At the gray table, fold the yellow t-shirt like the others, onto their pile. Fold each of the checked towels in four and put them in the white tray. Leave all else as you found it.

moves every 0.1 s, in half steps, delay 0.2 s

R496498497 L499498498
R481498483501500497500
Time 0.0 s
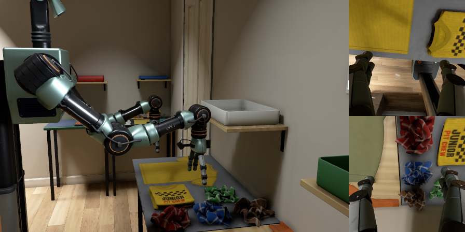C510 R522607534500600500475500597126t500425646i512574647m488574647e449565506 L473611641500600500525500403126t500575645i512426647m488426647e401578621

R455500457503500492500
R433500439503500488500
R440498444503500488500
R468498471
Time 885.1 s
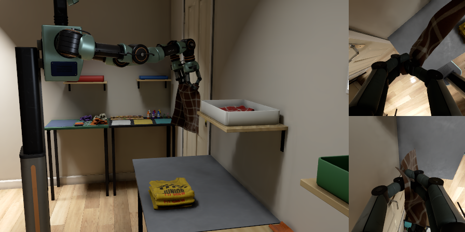C510 R527536687521597513406524476000t500498645i512504646m488504648e451491632 L510536728528596496451511413000t500501644i512497647m488496647e418498711

R491496495 L495498498502528495500
L494500496503526496500
R493498494499500498500 L496498495503526496500
L494498496502526495500
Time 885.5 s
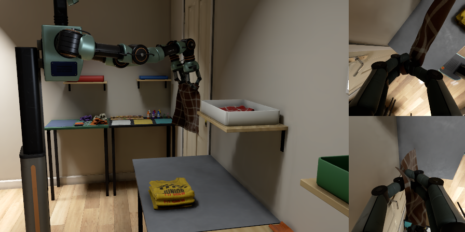C510 R527536687521597513406524476000t500498645i512504646m488504648e451492632 L510536728529595492435513426000t500501644i512497647m488496647e417499712

R494498496 L495498498502524495500
L495500498503520496500
L496496497503516496500
R493498494 L495496498501510497500
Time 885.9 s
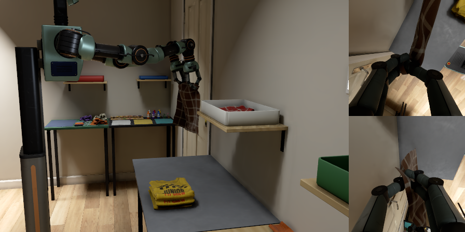C510 R527536687522597513406524476000t500498645i512504646m488504648e451493632 L510536728530595488423517438000t500501644i512497647m488496647e417500713

hold
hold
hold
hold
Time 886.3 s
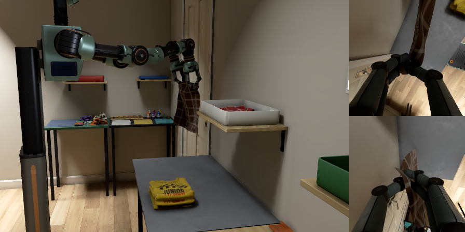C510 R527536687522597513406524476000t500498645i512504646m488504648e450493632 L510536728531594487420518443000t500500644i512497647m488496647e417500713

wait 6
R494502496 L494502496
R494510496e502502499 L494510496e501504502
R494520496e502516499 L495522498e501514502
R494532496e502528499 L496532497e504524503
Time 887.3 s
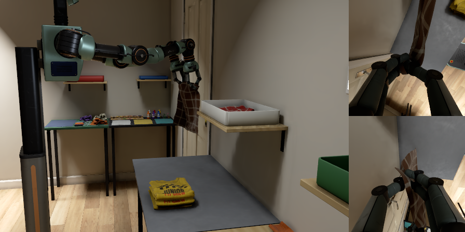C510 R527536687522597513406524476000t500498645i512504646m488504648e450493632 L510536728531594487420518443000t500500644i512497647m488496647e417500713

R494540496e502534499 L497540499e502532504
R494550496e502540499 L496548497e501540502
R496556495e502544499 L495556498e501544502
R493554494e502544499 L495554498e501544502
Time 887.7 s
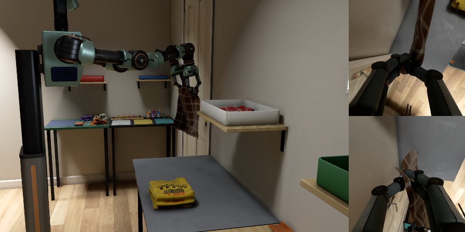C510 R527543687522597513406524476000t500498645i512504646m488504648e450500632 L510543728531594487420518443000t500500644i512497647m488496647e417507713

R493550494e502542499 L495550498e501540502
R494544496e502536499 L495544498e501538502
R494542496e504534498 L495542498e501536502
R494542496e504536498 L495542498e501536502
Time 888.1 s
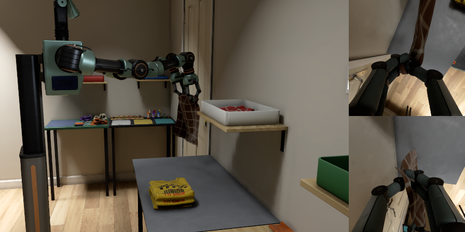C510 R527555687522597513406524476000t500498645i512504646m488504648e450511632 L510555728531594487420518443000t500500644i512497647m488496647e417518713

R494544496e502536499 L495542498e501536502
R496544495e502536499 L495544498e501536502
R496542495e504534498 L496542497e501536502
R496544495e502538499 L496544497e501538502
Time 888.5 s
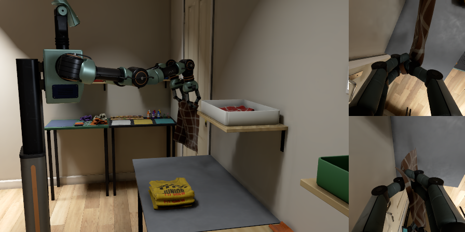C510 R527564687522597513406524476000t500498645i512504646m488504648e450521632 L510564728531594487420518443000t500500644i512497647m488496647e417527713

R494544496e502538499 L496542497e501536502
R494544496e502538499 L495544498e501538502
R494542496e502536499 L495542498e501538502
R494546496e502540499 L495546498e501540502
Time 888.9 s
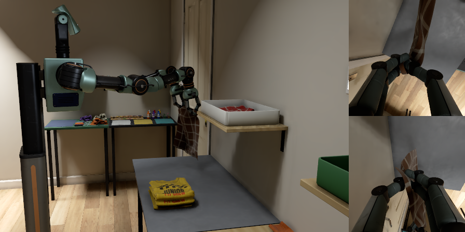C510 R527574687522597513406524476000t500498645i512504646m488504648e450530632 L510574728531594487420518443000t500500644i512497647m488496647e417537713

R494542496e502538499 L496542497e501538502
R496536495e504534498 L496536497e503534501
R496524495e504524498 L495526498e504526503
R496512495 L495512498
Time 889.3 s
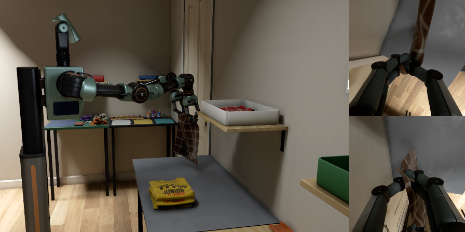C510 R527584687522597513406524476000t500498645i512504646m488504648e450540632 L510584728531594487420518443000t500500644i512497647m488496647e417547713

R494502496
hold
hold
hold
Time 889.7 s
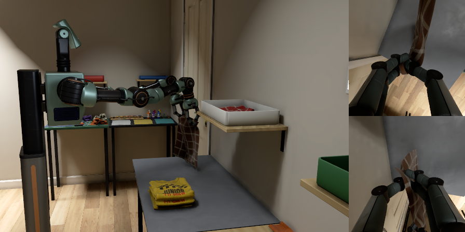C510 R527587687522597513406524476000t500498645i512504646m488504648e451544632 L510587728531594487420518443000t500500644i512497647m488496647e417551713

hold
R496514491 L498514492500502500500
R497530484501500502500 L498528486
R494538483500500504500 L494538483501502502500
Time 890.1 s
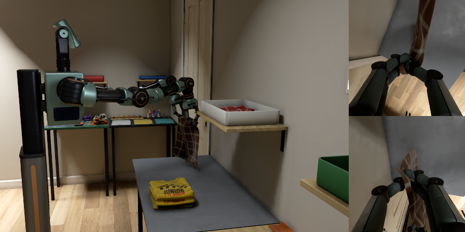C510 R527588687522597513406524476000t500498645i512504646m488504648e451544632 L510588728531594487420518443000t500500644i512497647m488496647e417551713

R490536485500500504500 L490536485
R481532487498500505500 L481532487498502505500
R473530486497500508500 L473528489497502508500
R469524486497500508500 L470524488497502508500
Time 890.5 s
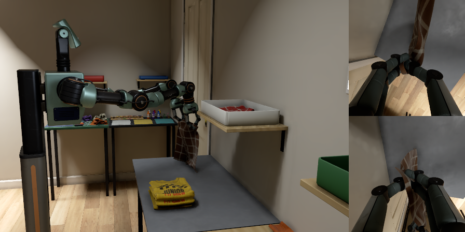C510 R527594685519597513406522476000t500498645i512504646m488504648e450549631 L510595725530595487419518444000t500500644i512497647m488496647e416555712

R466526485497500508500 L469526486497500508500
R466526485497500508500 L469526486495500509500
R469524486498500510500 L469524486495502509500
R469522486498500510500 L467524487497502508500
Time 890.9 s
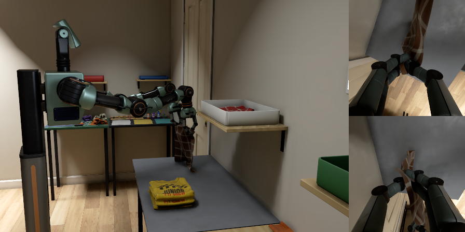C510 R521601682514598511404516476000t500498645i512504646m488504648e448558631 L504601723524596484418512445000t500500644i512497647m488496647e415561711

R466522485499500507500 L467522487498502505500
R466524485499498507500 L466522485496500506500
R466522485501498506500 L466522485498500505500
R469522486501500506500 L469522486498502505500
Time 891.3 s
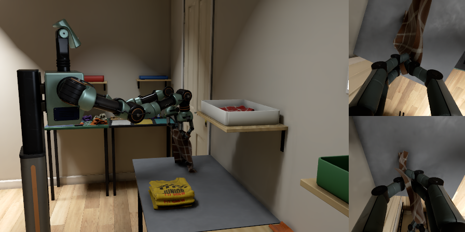C510 R515606680508599510404510476000t500498645i512504646m488504647e445565630 L498606720519596482417506445000t500500643i512497647m488496647e412568709

R469524486503500505500 L469524486498502505500
R469524486503500505500 L469524486
R469524486 L467526487499500503500
R469524486502500504500 L469524486499500503500
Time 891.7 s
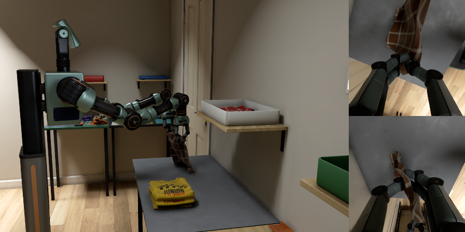C510 R509611677504599511403506475000t500498645i512504646m488504647e441573629 L492611718515597480416502445000t500500643i512496647m488496647e409575707

R469524486502500504500 L469524486499500503500
R469524486504500503500 L469524486
R472522487504498503500 L473522489
R482514491 L483512492
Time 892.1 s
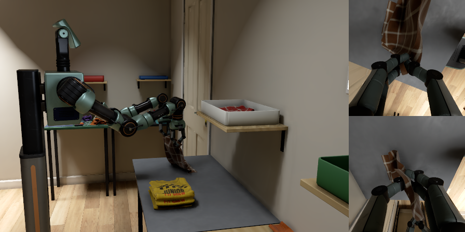C510 R503616675501599513403504475000t500498645i512504646m488504647e436580627 L486617715514597479416500445000t500500643i512496647m488496647e404582704

R493504494
L497498499
hold
L497498499
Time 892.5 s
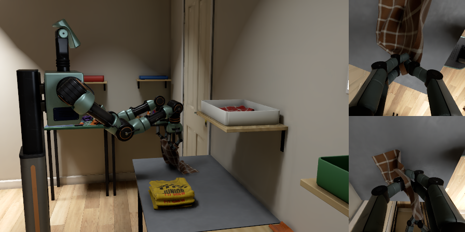C510 R499620673500599514403503474000t500498645i512504646m488503647e433585626 L482620714513597479416500445000t500500643i512496647m488496647e402586702

R497496499
R498496501 L499498498
R502496504
L502498499
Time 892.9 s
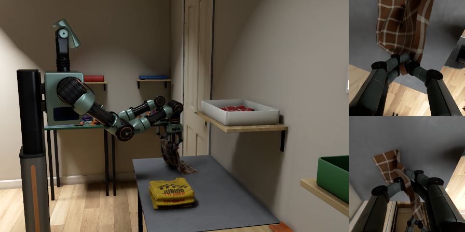C510 R499620673500599514403503474000t500498645i512504646m488503647e433585626 L482620714513597479416500445000t500500643i512496647m488496647e402586702

hold
hold
hold
hold
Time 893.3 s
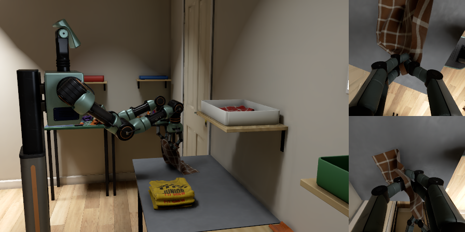C510 R499620673500599514403503474000t500498645i512504646m488503647e433584626 L483620714513597479416500445000t500500643i512496647m488496647e402586702

B495500500
B482500500
R496496497 B466500500
B452500500
B445500500
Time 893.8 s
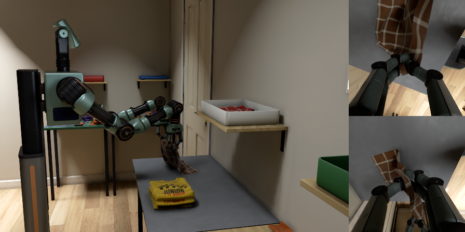C510 R498620673499599514403503474000t500498645i512504646m488503647e431584625 L481621713513597479416499445000t500500643i512496647m488496647e399586701

B447500501
B458500501
B474500500
hold
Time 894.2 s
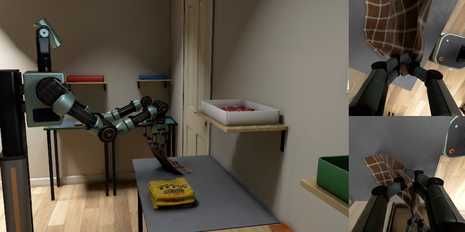C510 R476619664500599515403504474000t500498645i512504646m488503647e411584617 L459619704514597479416500445000t500500643i512496647m488496647e380586693

hold
hold
hold
hold
